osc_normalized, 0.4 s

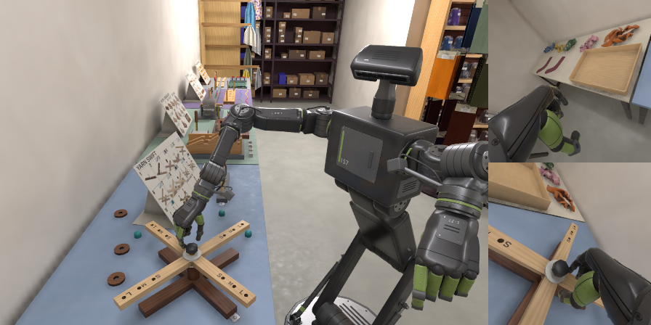R 626 -144 139, 0 1 -100, 97 25 1, 24, tips 15 19 124, 15 72 125, 6 43 74, -10 40 66, -21 39 59. L 441 435 375, 0 0 -100, -90 -43 0, 38, tips 15 -11 114, 15 -83 115, 6 -43 74, -10 -40 66, -21 -39 59. Base. Camera 879 616 772, -46 -79 -42, -87 50 1

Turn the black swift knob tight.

[0.089, 0.135, -0.001, 0.000, 0.000, 0.000, 0.50, 0.000, 0.000, 0.000, 0.002, 0.034, 0.001, 0.000, 0.000, 0.000, 0.000, 0.000, 0.000, 0.000, 0.000, 0.000, 0.006, 0.012, -0.007, 0.000, 0.000, 0.000, 0.21, 0.000, 0.000, 0.000, 0.000, 0.000, 0.000, 0.000, 0.000, 0.000, 0.000, 0.000, 0.000, 0.000, 0.000, 0.000, -0.001, -0.002, 0.000]
